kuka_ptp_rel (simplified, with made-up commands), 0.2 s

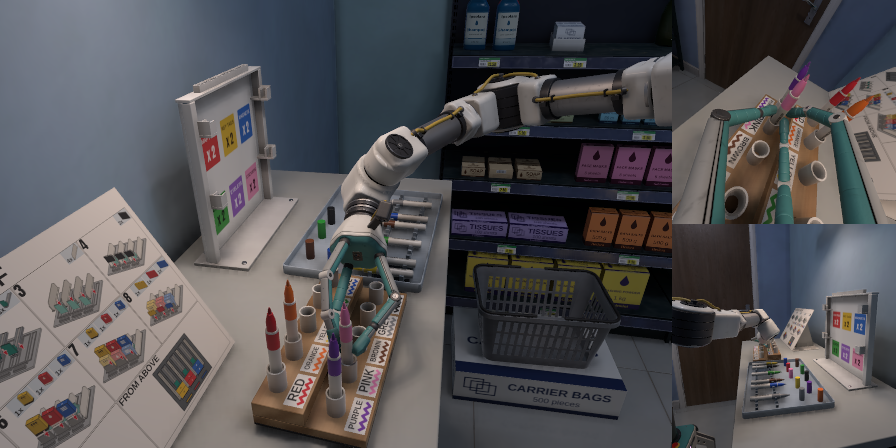R joints 79 41 -84 104 129 -35 31, 565 124 68, -5 93 -36, 100 5 -2, 12, tips 0 -18 200, 7 6 198, -8 5 198. Torso joints 256. Base. Camera 450 578 487, 22 -86 -46, -97 -24 -3

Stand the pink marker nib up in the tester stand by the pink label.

PTP_REL {A1 0.83, A2 0.96, A3 -0.29, A4 0.89, A5 -0.20, A6 0.05, A7 1.25}
GRIP(14.2)
SET_thumb({thumb_x 0.0, thumb_y -2.3, thumb_z 0.0})
SET_index({index_x 2.2, index_y 1.4, index_z -0.9})
SET_middle({middle_x -2.0, middle_y 1.4, middle_z -0.9})
